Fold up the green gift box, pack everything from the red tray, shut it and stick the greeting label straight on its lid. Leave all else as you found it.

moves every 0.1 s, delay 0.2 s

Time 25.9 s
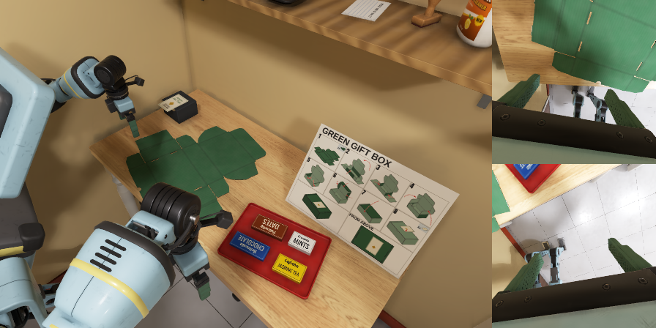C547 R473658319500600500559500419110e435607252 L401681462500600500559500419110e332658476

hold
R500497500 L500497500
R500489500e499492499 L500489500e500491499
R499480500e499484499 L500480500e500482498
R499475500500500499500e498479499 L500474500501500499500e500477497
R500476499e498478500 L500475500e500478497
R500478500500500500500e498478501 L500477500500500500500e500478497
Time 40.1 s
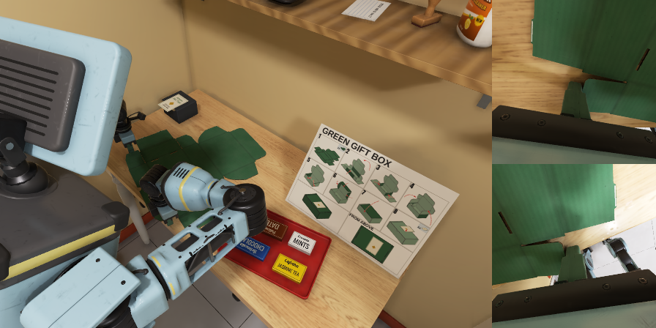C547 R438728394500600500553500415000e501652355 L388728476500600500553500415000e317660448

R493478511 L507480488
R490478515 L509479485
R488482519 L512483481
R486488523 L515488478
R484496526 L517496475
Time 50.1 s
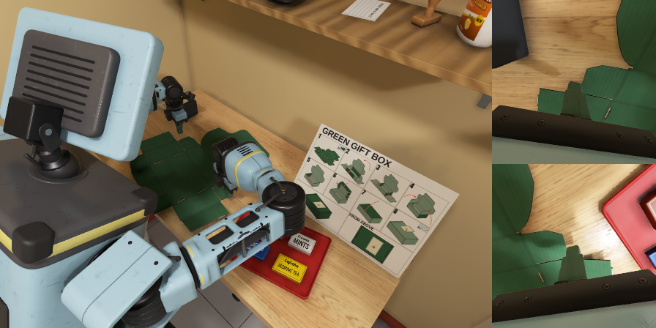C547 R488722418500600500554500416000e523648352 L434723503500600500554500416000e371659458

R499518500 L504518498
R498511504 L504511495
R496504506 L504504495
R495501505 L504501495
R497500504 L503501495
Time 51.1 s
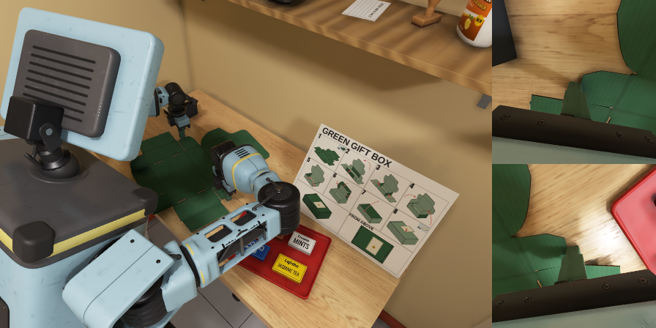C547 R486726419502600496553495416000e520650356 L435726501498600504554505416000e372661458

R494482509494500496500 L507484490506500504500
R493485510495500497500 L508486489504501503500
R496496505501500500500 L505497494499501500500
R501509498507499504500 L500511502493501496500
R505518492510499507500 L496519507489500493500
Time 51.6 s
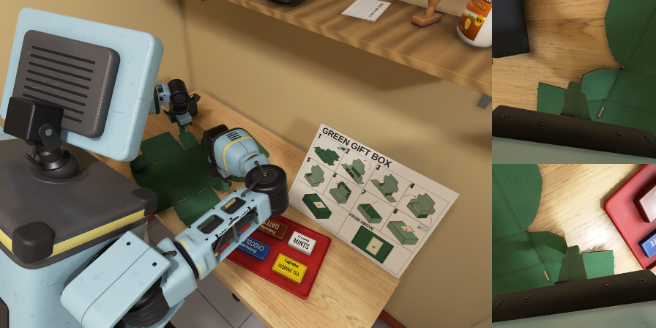C547 R485718422509599486552484416000e515645363 L437718499491599514553516417000e372657458

R506518491511500507500 L495519508489500493500
R504516494508500505500 L497516506493500495500
R501513498503500502500 L499514502
R497508503 L502508497e502499500
R496500506 L503501495e500496501
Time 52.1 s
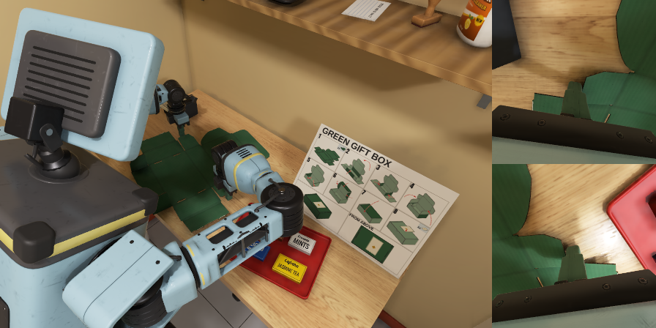C547 R487727418500600500554500416000e523651353 L435727502500600500554500416000e373662457

R496491506 L504490494500500500500e498495501
R496484506 L504485492
R493479510 L507480489
R491478513 L509479486
R488481518e488489515 L513481482
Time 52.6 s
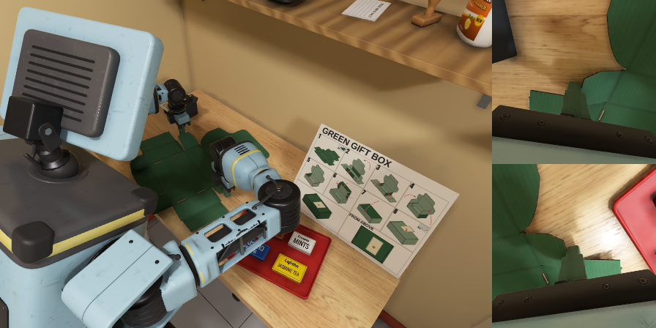C547 R485722421500600500553500416000e521649356 L437722499500600500554500416000e371659458

R486486522 L515487479
R484494525 L517494475
R483502525 L517502475
R484507524 L516508476
R486511522 L514512478
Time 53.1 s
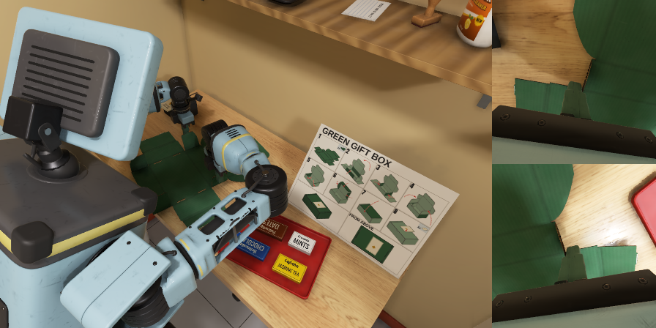C547 R478716433500600500554500416000e512647365 L445716487500600500554500416000e373658458

R489515518 L511516482
R492519513 L509519487
R495520508 L506520492e505506498
R497518505e492507505 L502518496
R499512502 L501511499
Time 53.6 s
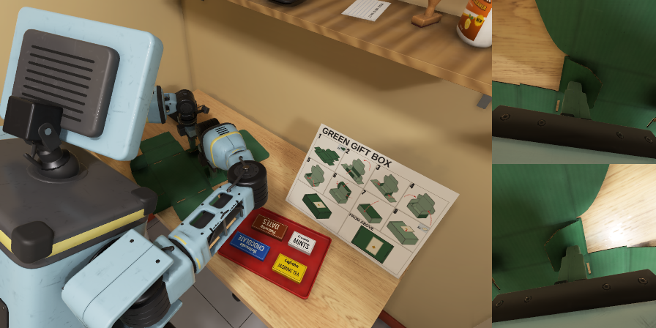C547 R472724441500600500554500416000e502653373 L450725478500600500554500416000e376662456

hold
hold
R500482496 L497483505500497500514
R498462492 L493465511500492500517
R490453489 L491461514500487500500
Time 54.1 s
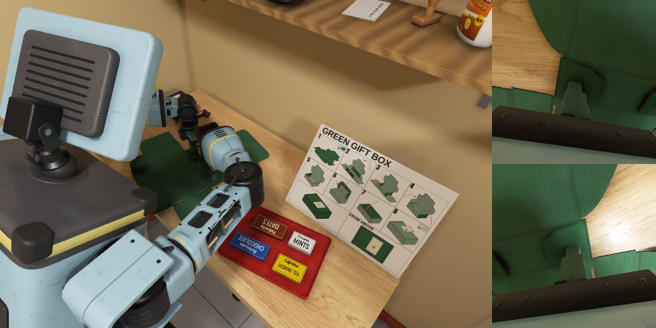C547 R472724441500600500554500416000e502652373 L450725479500600500555500416000e376662456

R479459488e502475500 L491472512500484500512
R468469489 L493480510500482500500
R459479489 L495485509500482500508
R455489489 L496491505500482500500
R457495490 L498494503500482500507
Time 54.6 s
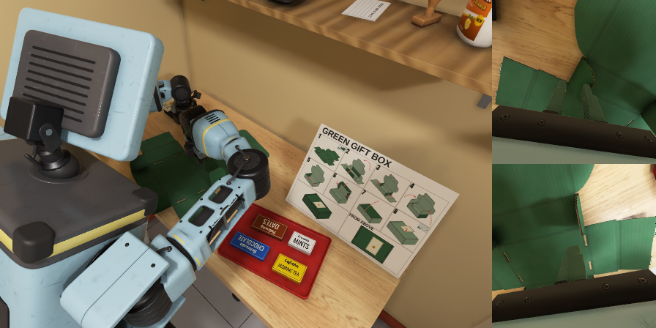C547 R459705436500600500554500416000e503641373 L446710485500600500577500436035e373655458

R472498494 L499496501500482500500
R490499498 L500497501500482500507
L501498501500482500500e501497500
L501499500500482500507
L500498500500482500500
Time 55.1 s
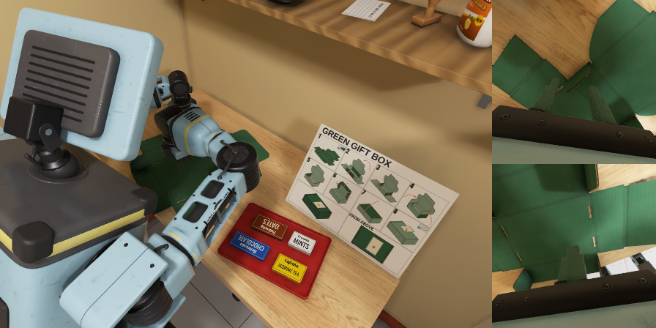C547 R446703433500600500554500416000e498640376 L445708486500600500594500466049e373655459

L499499500500482500507
L500499500500482500500
L501499500500483500507
L501499499500483500500
L500500499500482500507
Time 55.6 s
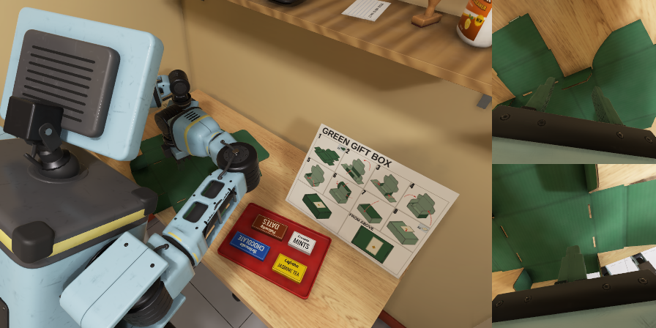C547 R447704433500600500554500416000e498640376 L446707486500600500600500499070e373655458

L500500500500482500500
L501500500500482500507e500497500
L501500499500482500500
L500499499500482500506
L500500499500482500500
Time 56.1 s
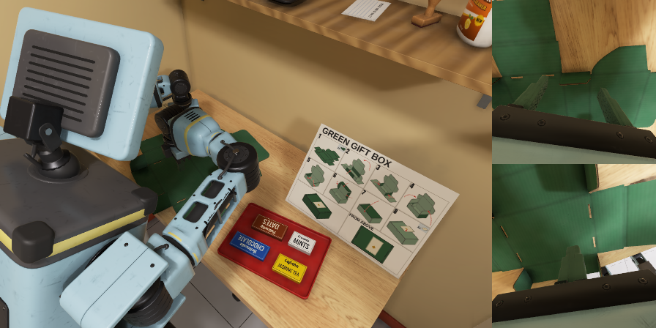C547 R447704433500600500554500416000e498640376 L446707486500600500594500533084e373655458

L501500500500484500500
L501500500500490500500
hold
hold
L500500500500500500500
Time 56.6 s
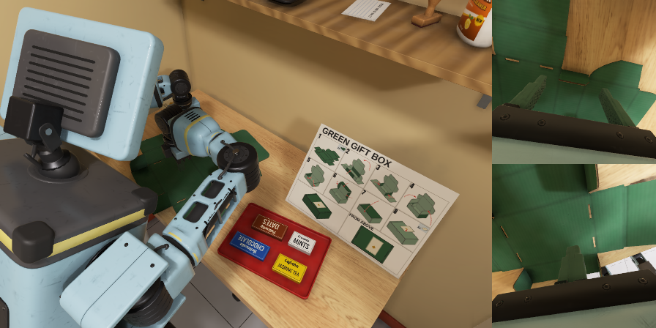C547 R447704433500600500554500416000e498640376 L446706486500600500584500553090e374655458

hold
R501500499 L501500499 B500502499
R502500499 L502500499 B499503499
R503500499 L502500499 B499504498
R503500498 L502500499 B499505498
R505500498500499500500 L504500498500499500500 B499507498
R505500499 L504500498 B499508497
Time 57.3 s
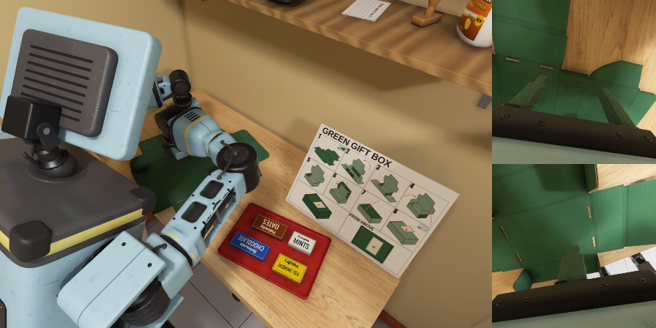C547 R447704433500600500553500415000e498640375 L446706486500600500585500553090e374655459

R505500498 L504500497 B498508497
R506500497500499500500 L505500497 B498509496
R507500497 L505500497500499500500 B498510496
R507500497 L505500497 B498512495
R507500497500499500500e506497496 L506500498500499500500 B497512495
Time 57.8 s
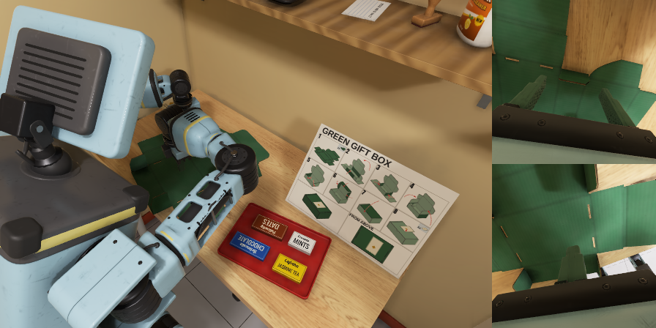C547 R447703433500600500554500416000e497640374 L446706485500600500585500553090e373655460

R508500497e506497496 L507500497500499500500 B497513495
R510499496500499500500e506497495 L507500495500499500500 B497514495
R510500496500499500500 L507499496500499500500 B498514495
R509501496500499500500 L507501497500499500500 B497515494
R510502496499499500500 L508502496500499500500 B497515494
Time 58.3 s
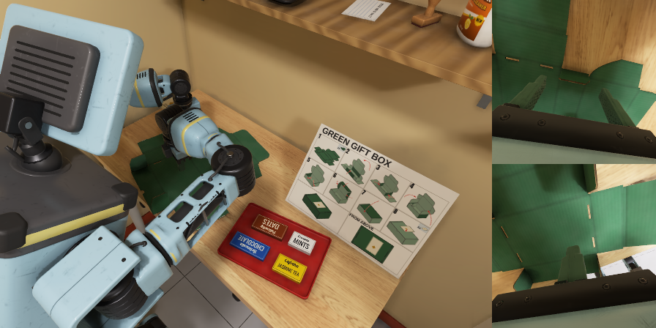C547 R447703433500600500553500415000e494639373 L446706486500600500585500553090e372655463

R510499496500498500500 L508499495 B497516494
R510499496 L508499495500498500500 B497516494
R511500496500499500500 L509500496500498500500 B497516494
R511500495 L509500496 B497517494
R511500495500499500500 L509500495500499500500 B497517493
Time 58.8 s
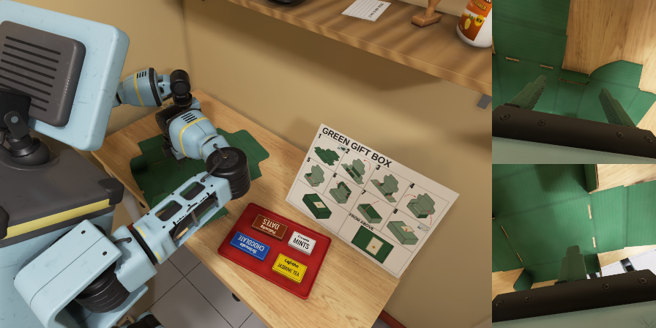C547 R447703433500600500554500416000e491639370 L446706486500600500584500554090e372655465

R510500496 L508500496500498500500 B496517493
R511500496500498500500 L508500496 B496517494
R511500495 L508500495 B497516494
R510500495 L508500496500499500500 B497516494
R511500496500499500500 L509500496500498500500 B497516494
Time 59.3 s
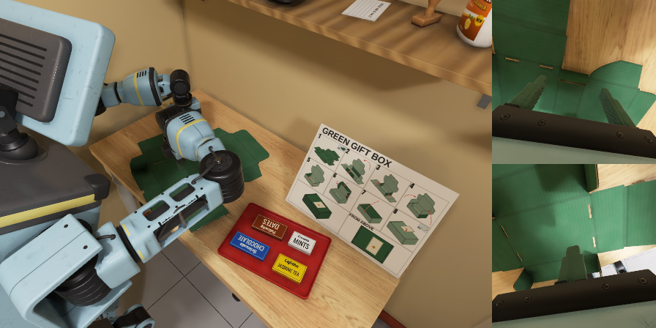C547 R447703433500600500554500416000e488639368 L446706486500600500585500553090e371655467

R510500496 L508500495 B497516494
R510500496500499500500 L507500496 B497515494
R510500496500498500500 L508500496500499500500 B497514494
R509500496 L508500496 B497514494
R508500496 L507500496500499500500 B498513495
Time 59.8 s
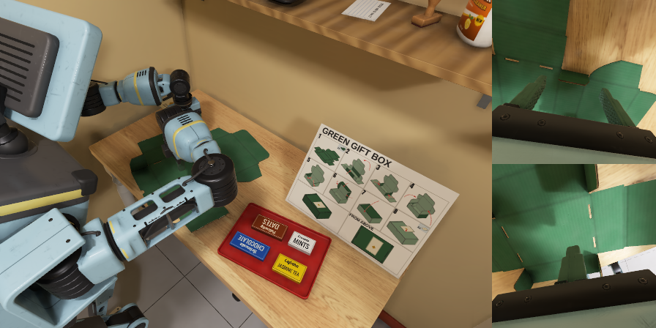C547 R447703433500600500554501416000e484640365 L446706486500600500585500553090e371654468

R507500497499499500500e503497496 L506500497 B498512495
R508500497e503496496 L506500498500499500500e504496497 B498511496
R508500497 L506500497 B498511496
R506499497 L505498497500499499500 B498510496
R505501498500499500500 L504501497 B498509496
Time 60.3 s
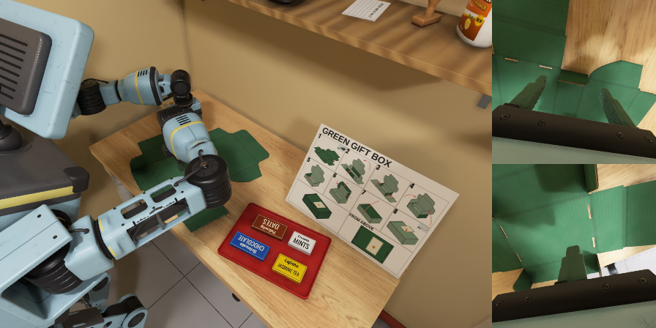C547 R447703433500600500553500415000e480639364 L446706486500600500585500553090e371653469

R505501498 L503500498 B498508497
R504500498 L504500498 B498507498
R504500498 L503500499501499500500 B499505498
R503500499 L502500499 B499504498
R503500499 L502500499 B500503499
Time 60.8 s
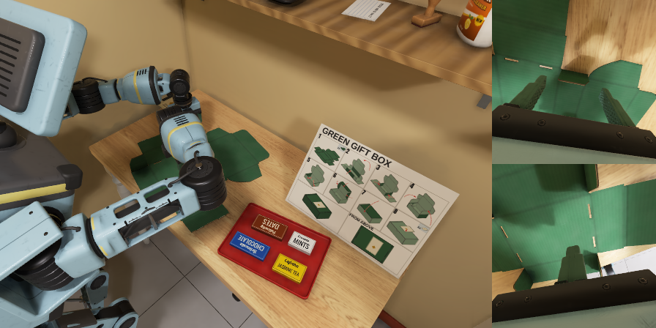C547 R446703433500600500553500415000e478639363 L446706486500600500585500553090e370653470

R501500500500499500500 L501500499
R500500500
hold
hold
L500500500
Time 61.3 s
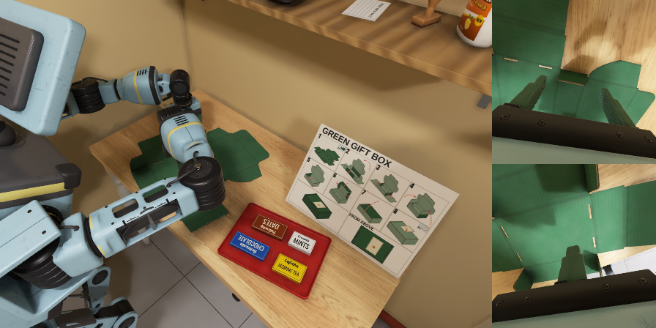C547 R447704433500600500554500416000e478639363 L446706486500600500585499553090e370653470

hold
hold
R478500497501500498500 L499517500
R455500494503500496500 L498531499
R446500493504500494500 L498524499
R446500494503500494500 L500507500500500500500
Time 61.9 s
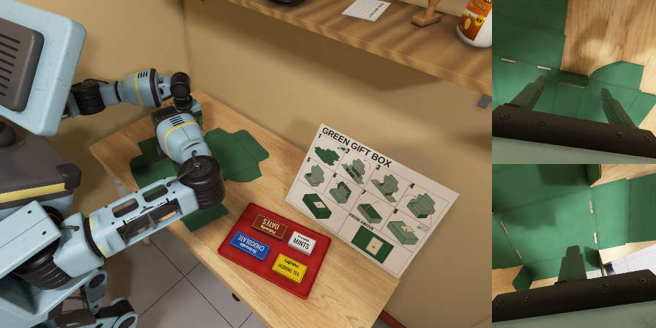C547 R438704432503600502554500416000e476639366 L446713485500600500585500553090e370657469

R447501498503500495500e476493530
R448502503504500495500e472494532 L500500500
R449504510504500495500e464498536
R449505517503500495500e458500537
R453507524503500495500e453503536
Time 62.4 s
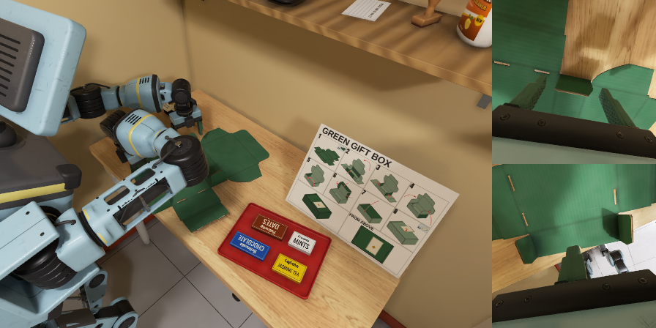C547 R409704432513599509554500416000e462636382 L446715485500600500585500553090e370658469

R458512528504500495500e452507532
R472525526503500496500e462516523
R485535521502500497500e472520515
R495526512
hold
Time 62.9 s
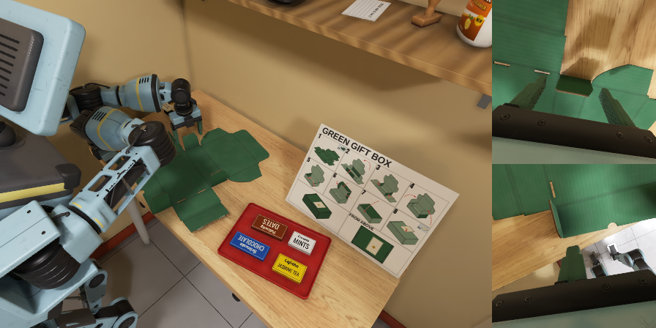C547 R390715445522597513553499415000e440642397 L446715485500600500585500553090e370658469

R501501500
hold
R501502500 L500502500
R501510500 L499510499
R503517501 L498517497
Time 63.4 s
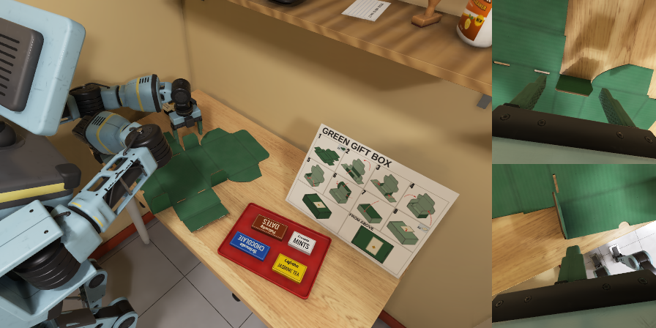C547 R390718446522597513553500415000e439643397 L446715485500600500585500553090e370658469

R504513502 L496513496500499500500
R506504503 L494504496
R506497504502500499500 L494499496
R505494504503499497500 L495498496
R506492504503499495500 L495495497
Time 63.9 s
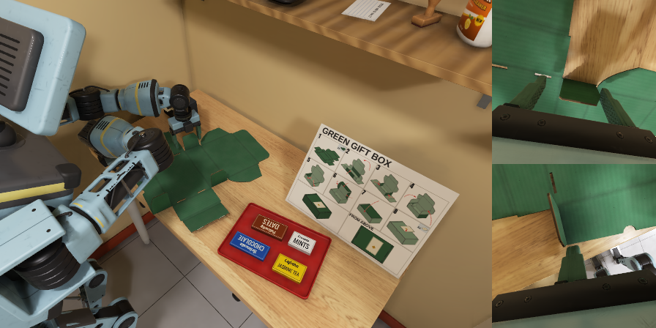C547 R392722448522596514553500415000e440646397 L444720483500600500584499554090e367661471

R508489505504500493500e498496501 L494493496
R511488507505501491500e498499501 L492492495
R514487509506501490500e498498501 L490491494
R518488511507501490500e500499500 L488491492
R520489512508501489500e502502499 L486491491
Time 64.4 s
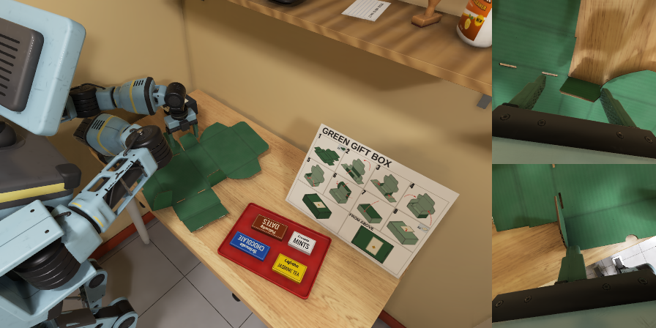C547 R396716450534592522554500416000e439644398 L441715482502600501584498554091e363660474

R521492513508501488500e500501500 L484493489
R517493511507500489500e498503501 L485492490499500501490e487496509
R516492511507500489500e501506499 L486493491
R516494510506500490500e501509499 L487496492500500501491
R516497510504500493500 L488500492
